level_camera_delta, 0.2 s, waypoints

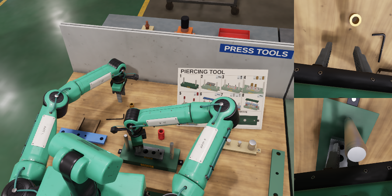R -113 1170 801, 1 100 -1, -19 1 98, 15. L -207 1172 1139, 0 100 -1, -24 -1 -97, 47. Base. Camera 1231, -4 72 69, 100 6 0

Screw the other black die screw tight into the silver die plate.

R493500491501500501498 L497501501500500500500 B500500500
